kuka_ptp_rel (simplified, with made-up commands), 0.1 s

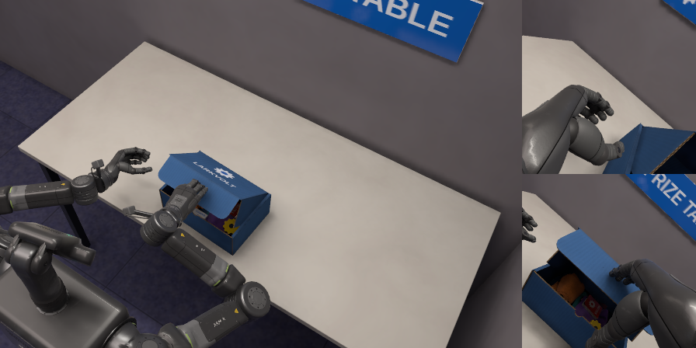R joints 63 17 -60 125 15 -102 60, 458 12 1028, 37 8 -93, 91 19 38, 96, tips 15 -12 123, 21 106 124, 4 107 125, -13 107 122, -28 105 102. L joints 33 62 -47 120 -6 -45 153, 545 244 968, 69 -65 -32, -68 -73 0, 44, tips 15 -18 125, 21 -76 126, 4 -76 125, -13 -77 121, -28 -78 109. Torso joints 283. Base. Camera -141 -565 2297, 52 29 -81, 54 -84 4

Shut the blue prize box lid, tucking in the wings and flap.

R: GRIP(95.5)
L: PTP_REL {A1 2.44, A2 -0.23, A3 -1.42, A4 -3.64, A5 3.28, A6 5.14, A7 -2.68}
L: GRIP(45.3)
